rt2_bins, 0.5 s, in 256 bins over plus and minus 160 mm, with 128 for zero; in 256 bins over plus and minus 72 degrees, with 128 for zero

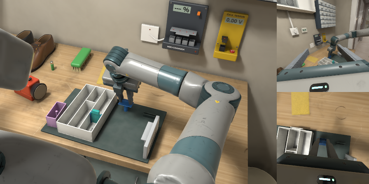R 697 -34 67, 35 -3 -94, -9 -100 0, 29. L 498 302 363, 64 -76 -7, -76 -64 3, 128. Base. Camera -114 -241 806, 75 15 -64, 23 -97 5

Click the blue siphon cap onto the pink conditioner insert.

0 127 129 156 128 128 129 255 128 128 128 128 128 128 0 128 128 128
